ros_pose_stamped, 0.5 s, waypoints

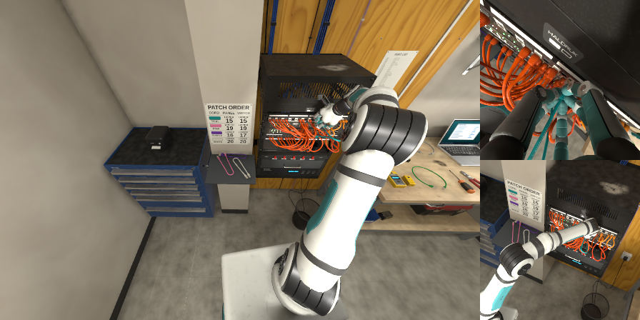R 683 -349 1330, 58 2 -82, -33 -91 -25, 8, tips 0 -8 146, 16 -3 146, 8 12 146, -4 13 143, -10 -3 143. Base. Camera 21 173 1813, 68 -10 -73, -15 -99 0
pose: {position: {x: 0.6830, y: -0.3489, z: 1.3300}, orientation: {x: -0.933, y: 0.197, z: -0.293, w: 0.071}}
gripper: {position: 0.0078}
thumb: {thumb_x: 0.0000, thumb_y: -0.0081, thumb_z: 0.1459}
index: {index_x: 0.0159, index_y: -0.0033, index_z: 0.1456}
middle: {middle_x: 0.0082, middle_y: 0.0120, middle_z: 0.1461}
ring: {ring_x: -0.0038, ring_y: 0.0125, ring_z: 0.1433}
little: {little_x: -0.0095, little_y: -0.0026, little_z: 0.1431}
base: {forward: 0.0000, left: 0.0000, turn_left: 0.000}

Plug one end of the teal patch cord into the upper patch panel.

pose: {position: {x: 0.6888, y: -0.3500, z: 1.3289}, orientation: {x: -0.933, y: 0.197, z: -0.294, w: 0.072}}
gripper: {position: 0.0000}
thumb: {thumb_x: 0.0000, thumb_y: 0.0143, thumb_z: 0.1293}
index: {index_x: 0.0034, index_y: -0.0010, index_z: 0.1382}
middle: {middle_x: -0.0017, middle_y: -0.0031, middle_z: 0.1347}
ring: {ring_x: 0.0006, ring_y: -0.0024, ring_z: 0.1347}
little: {little_x: 0.0052, little_y: 0.0021, little_z: 0.1329}
base: {forward: 0.0002, left: 0.0000, turn_left: 0.000}
